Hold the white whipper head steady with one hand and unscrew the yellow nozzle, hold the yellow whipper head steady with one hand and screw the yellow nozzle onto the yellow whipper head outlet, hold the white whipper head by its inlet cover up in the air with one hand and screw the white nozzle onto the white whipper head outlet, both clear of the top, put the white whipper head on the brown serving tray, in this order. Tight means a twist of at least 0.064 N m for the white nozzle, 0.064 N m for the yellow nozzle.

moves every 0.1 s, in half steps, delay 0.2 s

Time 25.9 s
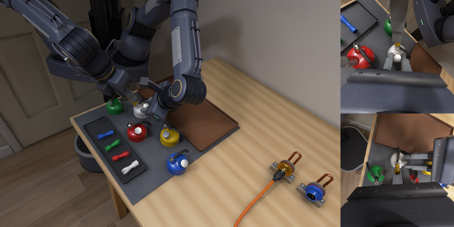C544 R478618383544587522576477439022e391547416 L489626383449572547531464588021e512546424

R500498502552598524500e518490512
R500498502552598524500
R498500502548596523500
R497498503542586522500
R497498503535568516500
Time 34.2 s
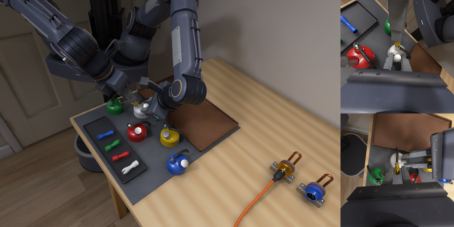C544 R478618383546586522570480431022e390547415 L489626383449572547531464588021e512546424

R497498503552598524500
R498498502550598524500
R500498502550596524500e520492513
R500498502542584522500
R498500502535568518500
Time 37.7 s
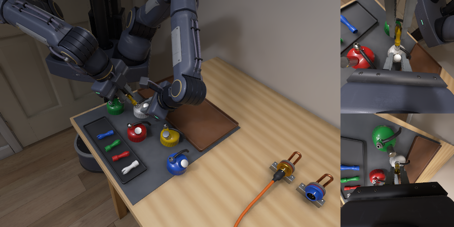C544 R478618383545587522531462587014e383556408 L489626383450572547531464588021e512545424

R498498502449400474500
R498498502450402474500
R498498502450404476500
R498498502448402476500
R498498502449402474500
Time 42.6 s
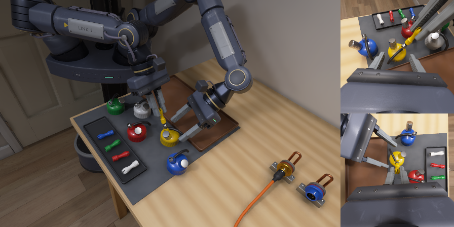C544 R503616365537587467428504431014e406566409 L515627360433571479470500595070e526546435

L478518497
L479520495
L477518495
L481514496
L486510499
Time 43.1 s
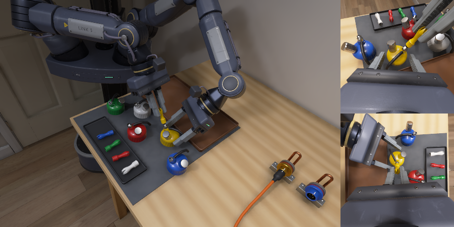C544 R503616365537587467428504431014e406566409 L511631358432570478470501595070e526547433

L494506501
hold
hold
L500496502500498500460
L498496502500498500460
L498498502500500498460
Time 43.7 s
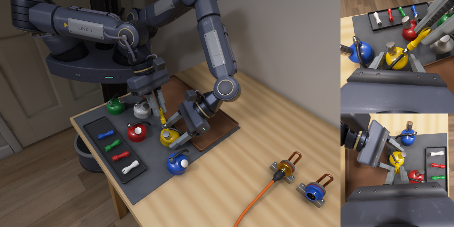C544 R503616365537587467428504431014e406566409 L509634358432570478470501595070e526548432

hold
L500498502500500500500
hold
hold
L497498503500500500460
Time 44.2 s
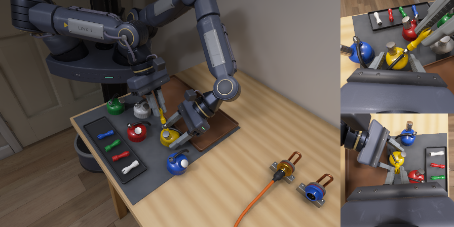C544 R503616365537587467428504431014e406566409 L509634357433571478469500595070e526548432

L497498503500500500490
L498498502500500500490
L498498502500500500490
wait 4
R497498503498502498500
R497500503
R500502502
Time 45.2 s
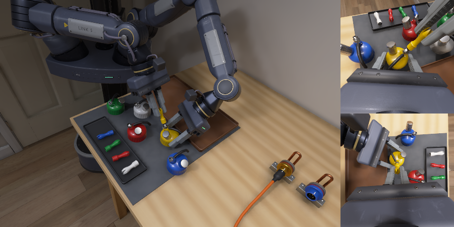C544 R503616365537587467428504431014e406566409 L509634358433571478469500595059e526548432

R502506500
R502506498
R500506498498500500500
R500504500
R500502502500502498500
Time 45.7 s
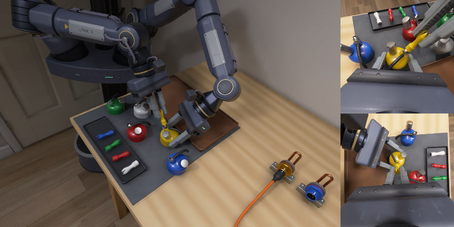C544 R503617365537586466427504432014e406567409 L509634358433571478469500595059e526548432

R500502502505512495500
R500502502511526488500
R500502500523556479500e506508499
R500504500536582467500
R500504502541596462500
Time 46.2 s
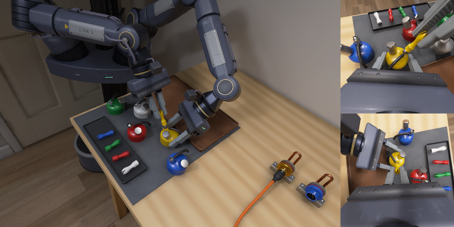C544 R503617365537586465419512443014e406567409 L509634358433571478469500595059e526548432

R500504502542598460500
R500504500544598461500
R500502500544600461500e506504501
R500504502544600461500
R500504502542600460500
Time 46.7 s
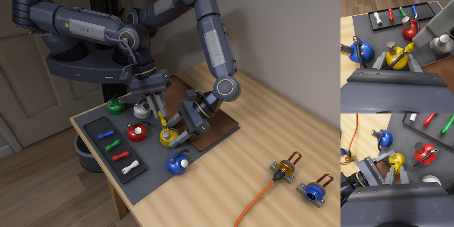C544 R503617365537587466418547532014e407565410 L509634358433571478469500595059e526548432

R500502500542600460500
R500502500544600461500
R500502500544600461500e504504501
R500502502544600461500
R500504502544600459500
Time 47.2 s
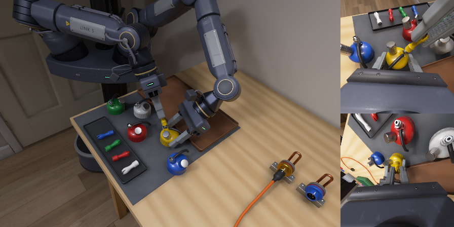C544 R503617365536587466495538592014e408564411 L509634358433571478469500595059e526548432

R500504502542600460500
R500504502542600460500
R500504500544600461500e503500503
R500504502544600461500
R500504502544598461500
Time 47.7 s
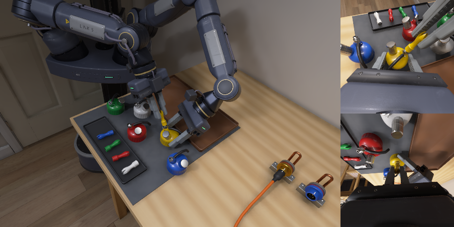C544 R503617365537587467578490562014e408562412 L509634358433571478469500595059e526548432

R500504502544600461500
R500504502542598460500e503496503
R500504502542598460500
R500504502544600461500
R500504502544598461500
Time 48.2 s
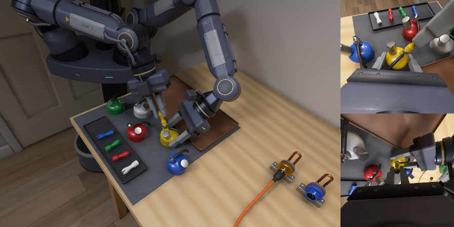C544 R503618365538586466583452471014e408559413 L509634358433571478469500595059e526548432

R500504502542600460500e507494506
R500504502544602461500
R500504502541596462500
R500504502531572472500
R500504502519544482500
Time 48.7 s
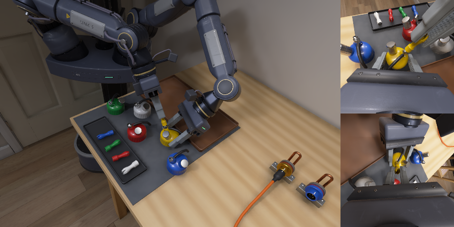C544 R503618365538586466507461408014e409556415 L509634358433571478469500595059e526548432

R500504502508520492500
hold
hold
R500504502500500500510
R500504502500500500508
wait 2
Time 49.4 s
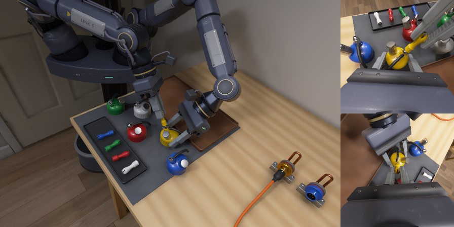C544 R503618365538586466477473407014e410554417 L509634358433571478469500595059e526548432

hold
hold
R498496502500498502500
R498496502492480508500
R497498503482456516500
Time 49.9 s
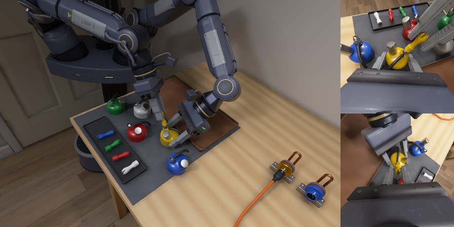C544 R504618365538586466477473407022e411555417 L509634358433571478469500595059e526548432

R497498503469430526500e492514488
R498498502461414534500
R498500502459404538500
R500498502458402540500
R498498502456402539500e497518487
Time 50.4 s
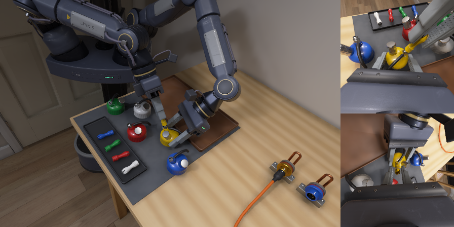C544 R503618365538586466534453419022e410557415 L509634358433571478469500595059e526548432

R498498502459402538500
R496500501458400540500
R498498502457402537500
R499498504457402537500
R498498502458402540500e502516492
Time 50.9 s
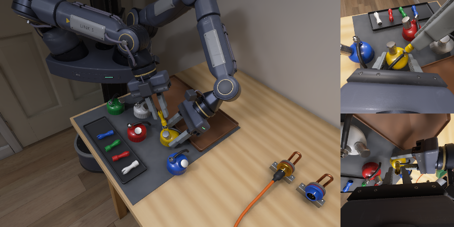C544 R503618365537587466592460500022e409560413 L509634358433571478469500595059e526548432

R498498502458402540500
R498498502456400539500
R499498504456400539500
R498498502456402539500e501514494
R498498502458400540500
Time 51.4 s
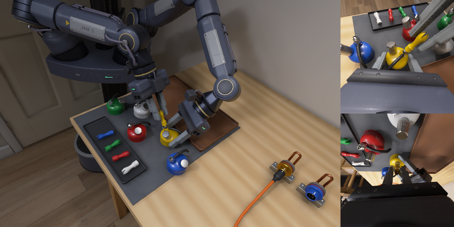C544 R503618365537587466559506581022e408562411 L509634358433571478469500595059e526548432

R498498502459402538500
R500498502456400539500
R498498502457402537500e501510494
R498498502459402538500
R498498502459404538500
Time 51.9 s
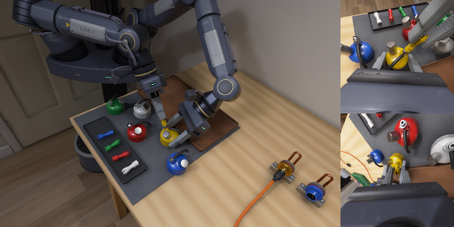C544 R504618365537586466467547582022e408564410 L509634358433571478469500595059e526548432

R500498502456402539500e501512496
R499498504457402537500
R498498502466418531500
R498498502474442523500
R500498502485468513500
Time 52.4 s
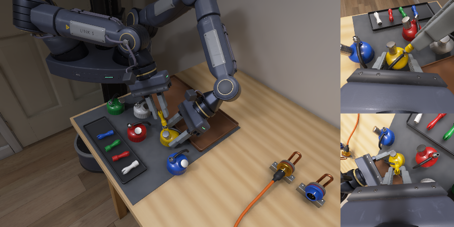C544 R503618365537586466409541505022e407567409 L509634358433571478469500595059e526548432

hold
hold
R497498503500500500478
hold
hold
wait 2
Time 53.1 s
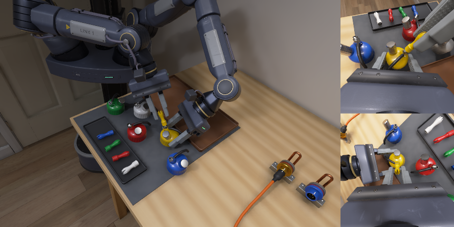C544 R504618365537586466407533483022e407567409 L509634358433571478469500595059e526548432

hold
R498498502502504498500
R498498502508520492500
R498498502518542484500
R498498502529568474500e502504500
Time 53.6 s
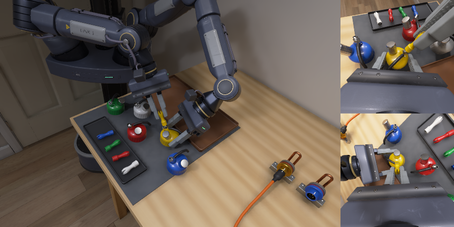C544 R503618365537587466407533484015e407567409 L509634358433571478469500595059e526548432

R498498502537588465500
R498498502541598462500
R498498502542600460500
R498498502541598462500e503498503
R498498502541596462500
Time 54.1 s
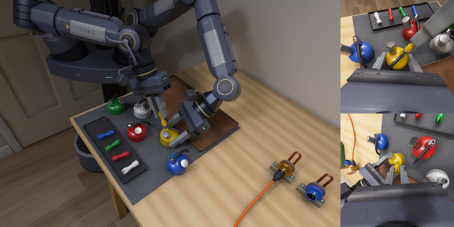C544 R503618365537587466429550550015e407566410 L509634358433571478469500595059e526548432

R498498502542600460500
R498498502541598462500
R498498502541598462500e503498503
R498498502542600460500
R497498503542600460500
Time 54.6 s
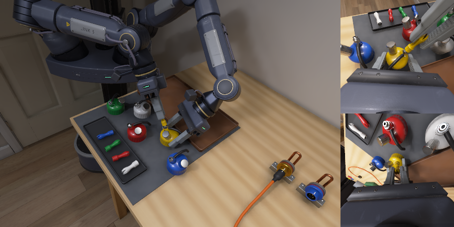C544 R504618365537587467514530594014e408564411 L509634358433571478469501595059e526548432

R497498503541600462500
R497498503541598462500e505496503
R498498502541598462500
R498500502542600460500
R500498502541598462500
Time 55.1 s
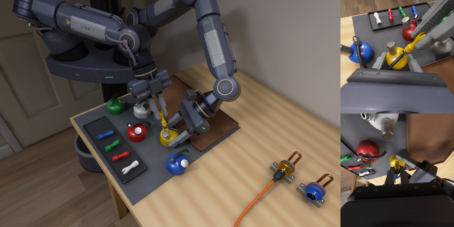C544 R504618365537587467586481547014e408562412 L509634358432570478470501595059e526548432

R499498504541598462500e505496505
R499498504542600460500
R497500503542598460500
R500498502544600461500
R500498502541598462500
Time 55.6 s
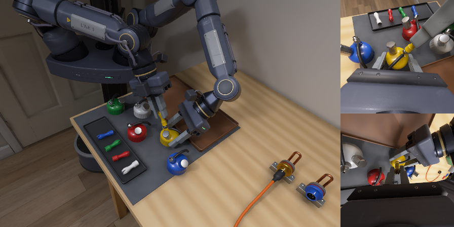C544 R503618365537587466573450453014e409559414 L509634358432570478470501595059e526548432

R500498502539594462500e505494505
R498498502534580469500
R498498502526558477510
R498498502513532487508
hold
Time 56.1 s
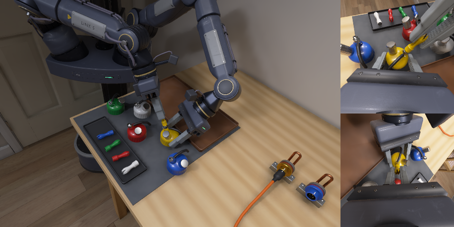C544 R504618364537587466494466406014e410557416 L509634358433571478469500595059e526548432

hold
R498498502
hold
hold
hold
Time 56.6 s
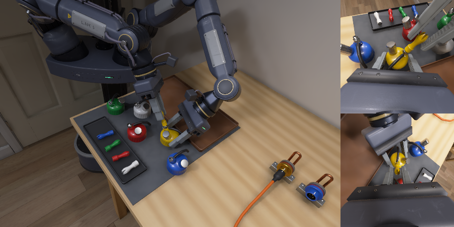C544 R504618364538586466479473406022e411556416 L509634358433571478469500595059e526548432

hold
R498498502490480508500
R498498502482458516500
R499498504471432526500
R499498504461414534500e497516487
R498498502457404537500
R498498502456400539500
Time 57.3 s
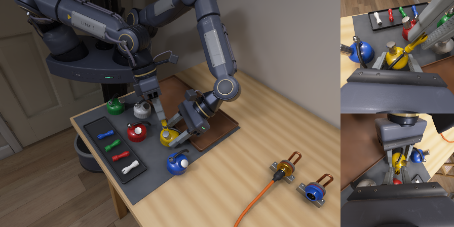C544 R504618365537586466517458411022e410557416 L509634358433571478469500595059e526548432

R498498502458400540500
R500498502458400540500
R498498502457400537500e496516489
R497498503459402538500
R497498503459402538500
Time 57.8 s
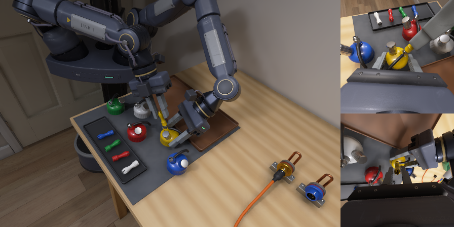C544 R504618364537587466588455482022e409560413 L509634358433571478469500595059e526548432

R498498502457404537500
R498500502456402539500e500516492
R498498502459402538500
R500498502458400540500
R500498502457402537500
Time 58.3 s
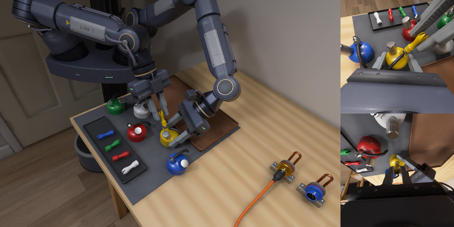C544 R504618365537587466571497570022e408562411 L509634358433571478469500595059e526548432

R499498504457400537500
R498498502456400539500e499514494
R498498502456402539500
R498500502456402539500
R497498503459402538500
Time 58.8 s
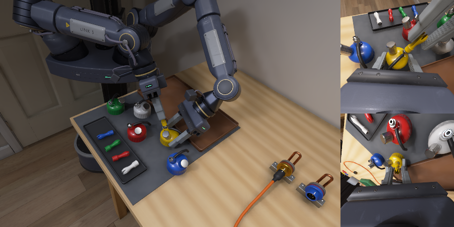C544 R504618365537587466485541590022e408565410 L509634358433571478469500595059e526548432

R498498502459402538500e501512496
R498498502456400539500
R500498502459406536500
R499496504467422529500e501510496
R498498502476442523500
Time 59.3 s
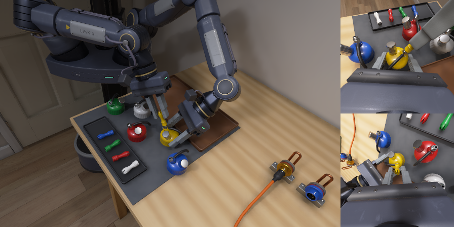C544 R504618365537587466413545522022e407567409 L509634358433571478469500595059e526548432

R498498502487470511500
R500498502495490503500
R498498502
R498498502500500500478
hold
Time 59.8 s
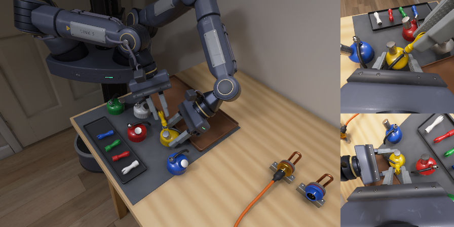C544 R504618365537587467407533483022e407568409 L509634358433571478469500595059e526548432

hold
hold
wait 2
R497498503500504498500
R497498503508520492500
R498498502518540484500
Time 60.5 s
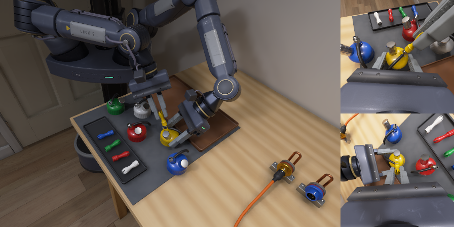C544 R504618364537587467407533484014e407568409 L509634358433571478469500595059e526548432

R500498502529568474500
R500498502536588467500e503500503
R499498504539594464500
R498498502542598460500
R498498502542598460500
